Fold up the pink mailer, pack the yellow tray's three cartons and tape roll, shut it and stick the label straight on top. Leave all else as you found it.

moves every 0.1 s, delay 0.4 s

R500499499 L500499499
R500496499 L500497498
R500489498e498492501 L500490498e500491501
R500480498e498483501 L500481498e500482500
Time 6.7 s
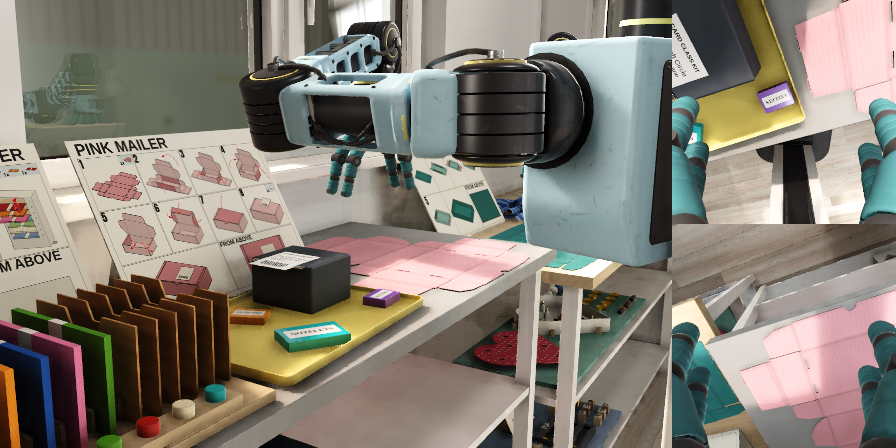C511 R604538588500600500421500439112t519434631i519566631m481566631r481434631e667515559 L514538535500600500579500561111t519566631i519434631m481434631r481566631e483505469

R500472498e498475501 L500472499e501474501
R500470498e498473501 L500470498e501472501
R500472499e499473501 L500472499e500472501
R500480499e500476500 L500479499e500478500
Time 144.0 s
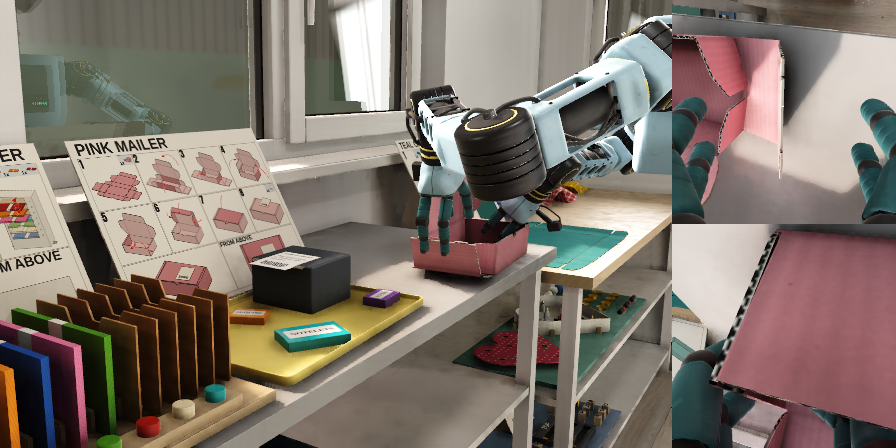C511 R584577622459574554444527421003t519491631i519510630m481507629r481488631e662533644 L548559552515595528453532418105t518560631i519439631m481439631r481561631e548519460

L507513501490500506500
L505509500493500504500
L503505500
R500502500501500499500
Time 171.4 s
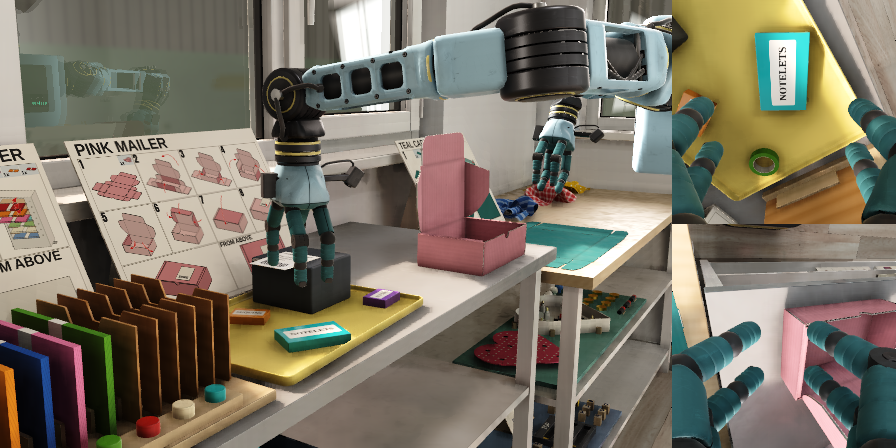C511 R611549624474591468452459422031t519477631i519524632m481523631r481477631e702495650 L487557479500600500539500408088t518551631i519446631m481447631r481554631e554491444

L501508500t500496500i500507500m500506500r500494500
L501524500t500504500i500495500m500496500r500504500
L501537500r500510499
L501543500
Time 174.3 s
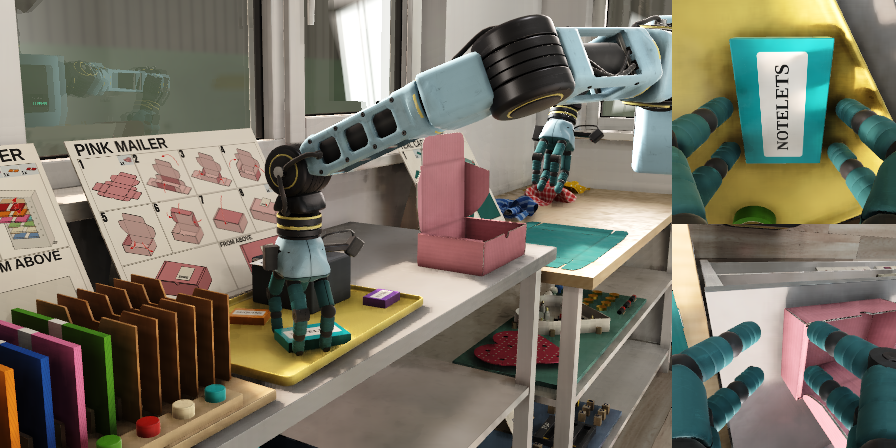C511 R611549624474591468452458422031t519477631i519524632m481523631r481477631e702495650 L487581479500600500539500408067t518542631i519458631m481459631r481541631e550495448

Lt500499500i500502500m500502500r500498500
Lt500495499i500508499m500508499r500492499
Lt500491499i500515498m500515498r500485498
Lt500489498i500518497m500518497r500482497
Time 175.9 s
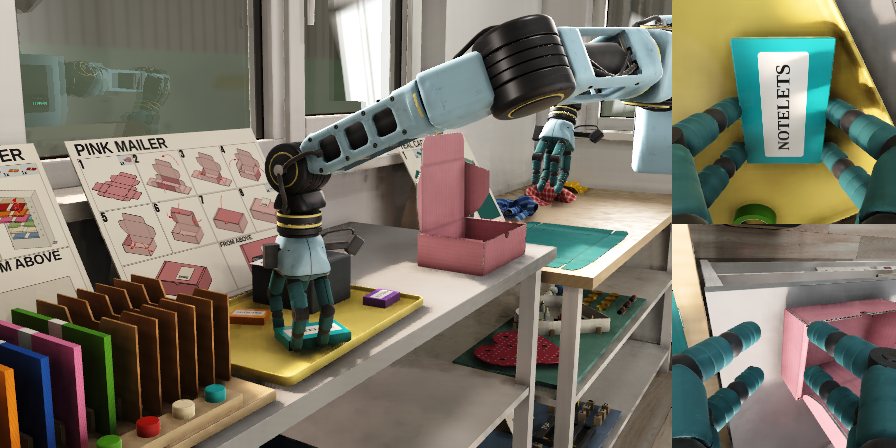C511 R611549624474591468452459422031t519477631i519524632m481523631r481477631e702495650 L487579479500600500539500408053t518534631i519465631m481466631r481535631e551494448

L525463533500512499500
L536480548500517499500
L544493558500521499500e497496504
L547498562500523500500e492493509
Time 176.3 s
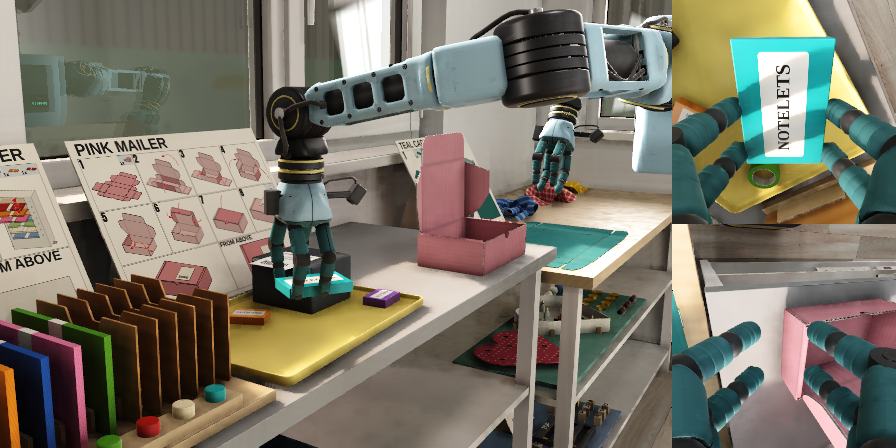C511 R611549624474591468452458422031t519477631i519524632m481523631r481477631e702495650 L488560480499600500538500407052t518534631i519465631m481466631r481535631e554492443

L548500563500523499500e489491514
L549500563501523499500e484491519
L550500563501523499500e481490525
L550499563501524499500
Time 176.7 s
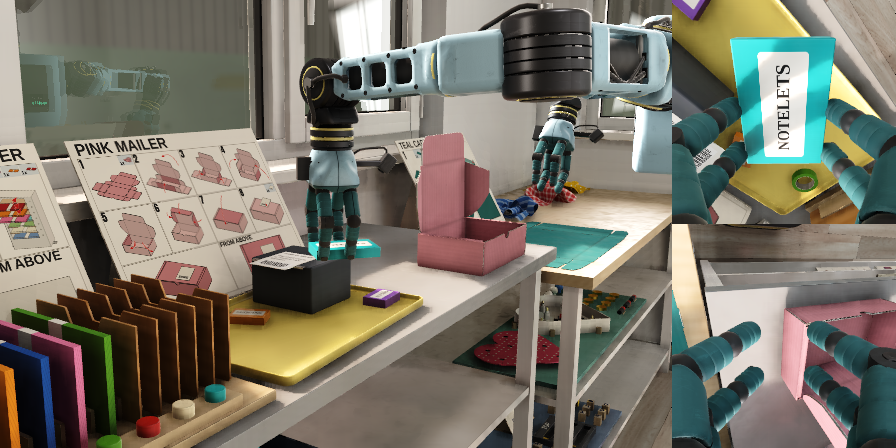C511 R611549624474591468452459422031t519477631i519524632m481523631r481477631e702495650 L500553496499600499519500402052t518534631i519465631m481466631r481535631e555492443

L550500563501524499500
L550500563501524499500
L551500563501523499500e477487550
L551500563501523499500e479486557
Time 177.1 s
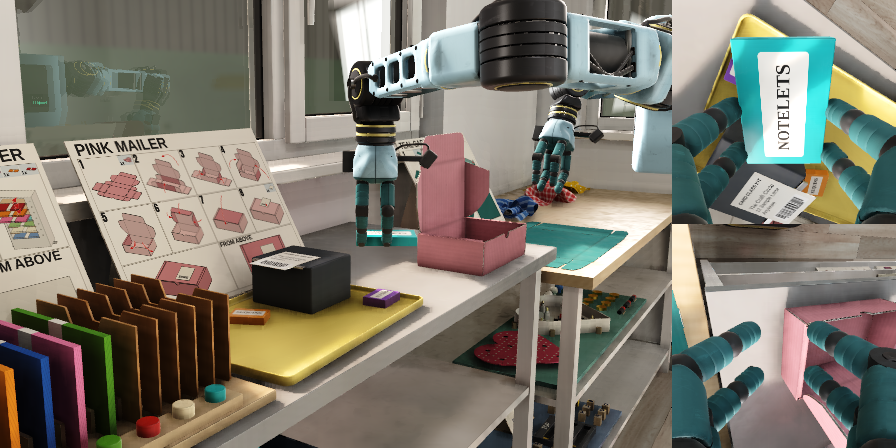C511 R611549624474591468452459422031t519477631i519524632m481523631r481477631e702495650 L516554518499600499492499400052t518534631i519465631m481466631r481535631e550488448

L551500563501522499500
L551500563501521499500
L550501564501516499500
L549502564501511499500e497497573
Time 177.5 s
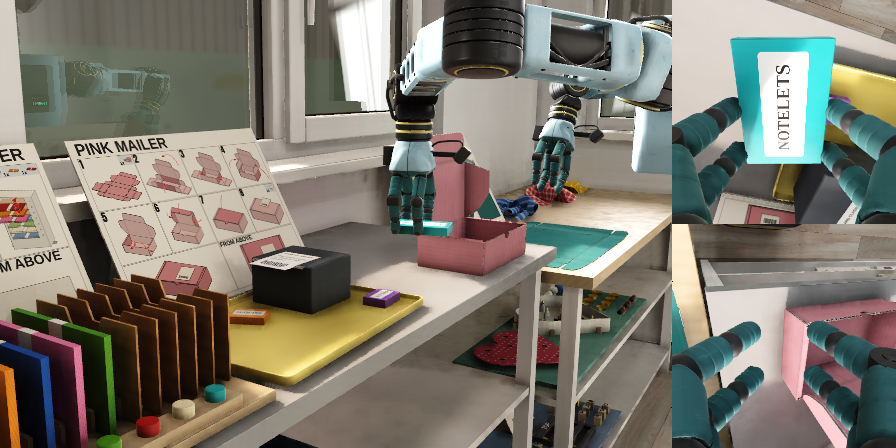C511 R611549624474591468452459422031t519477631i519524632m481523631r481477631e702495650 L533554539499600499465499406052t518534631i519465631m481466631r481535631e542485462

L549503564501506499500e503499573
L549504564e510502574
L548504564e517504573
L546504563
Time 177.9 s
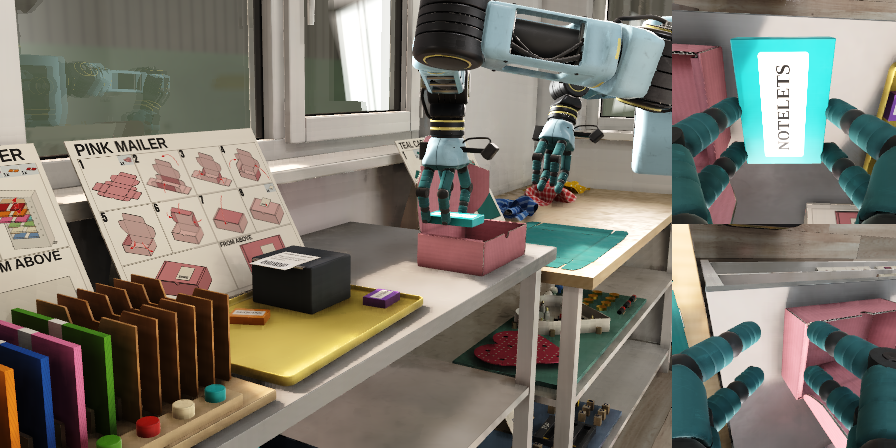C511 R611549624474591468452459422031t519477631i519524632m481523631r481477631e702495650 L549554561499600499445499416052t518534631i519465631m481466631r481535631e537481485

L538505559502500500500
L526508555
L508513549
L495517543
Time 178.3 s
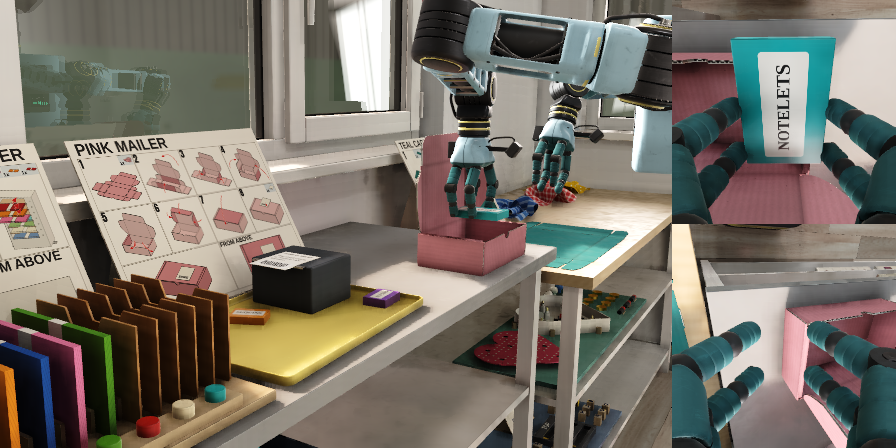C511 R611549624474591468452459422031t519477631i519524632m481523631r481477631e702495650 L565555583500600498442499418052t518534631i519465631m481466631r481535631e539481510

L490524531
L491530520e513519517
L495534510e509517511
L498534504
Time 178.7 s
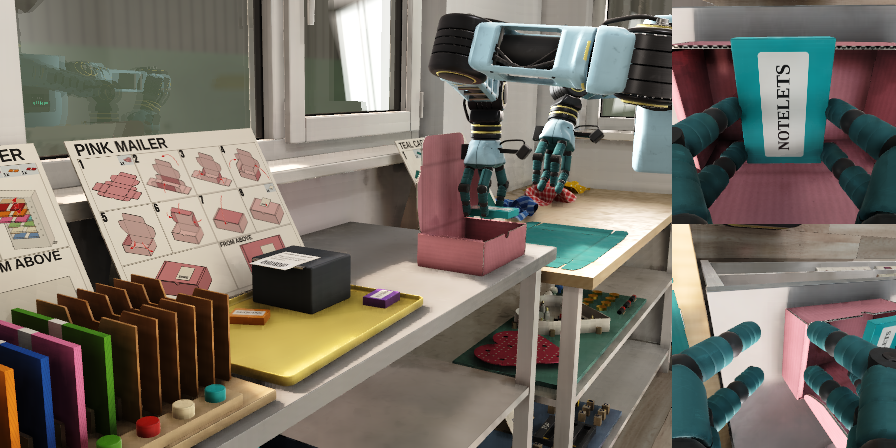C511 R611549624474591468452458422031t519477631i519524632m481523631r481477631e702495650 L572559601500600499442499418052t518534631i519465631m481466631r481535631e548485530

L500530500
L500526499
L500522499
L500519499
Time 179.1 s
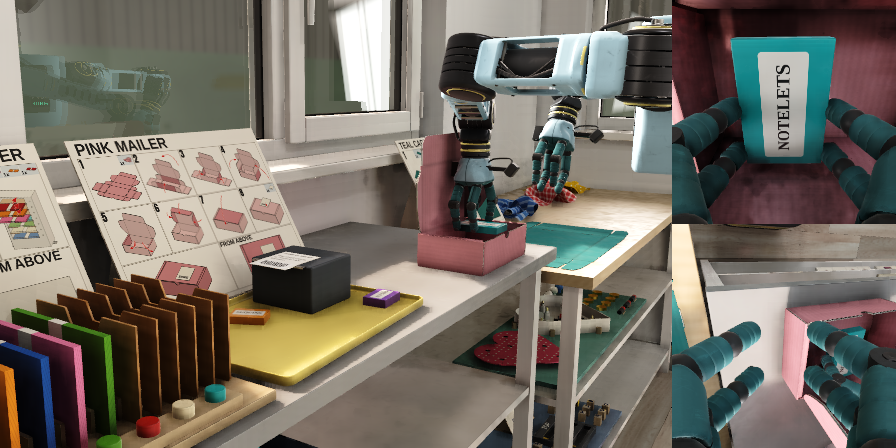C511 R611549624474591468452458422031t519477631i519524632m481523631r481477631e702495650 L570569609500600499442499418052t518534631i519465631m481466631r481535631e553492537

L500512499
hold
L500501499
hold
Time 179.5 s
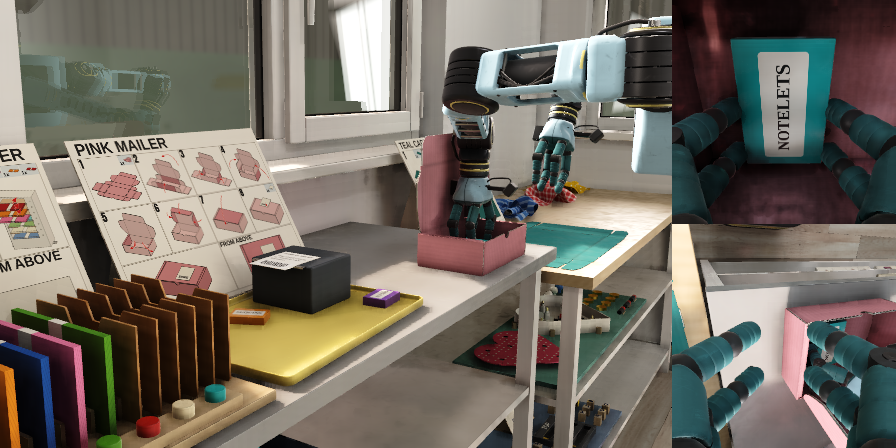C511 R611549624473591468452458422031t519477631i519524632m481523631r481477631e702495650 L569578609500600500442500418052t518534631i519465631m481466631r481535631e555497538

hold
hold
hold
L500499498
hold
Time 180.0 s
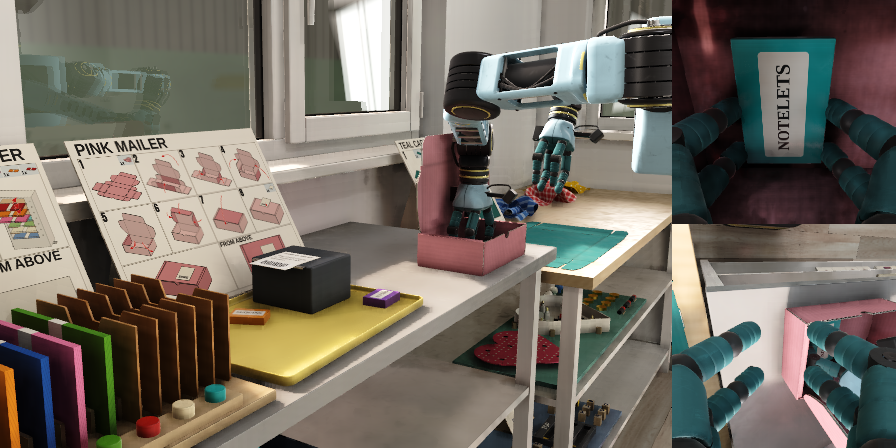C511 R611549624473591467452458423031t519477631i519524632m481523631r481477631e702495650 L569581609500600500442500418052t518534631i519465631m481466631r481535631e555499538

hold
L500499498
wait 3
Lt500495500i500509499m500509499r500491499
Lt500501500i500501500m500501500r500501500
Lt500502500i500498500m500498500r500502500
Lt500504500i500496500m500496500r500504500
Lt500505500i500494500m500494500r500505500
Lt500505500
Lt500503500i500497500r500502500
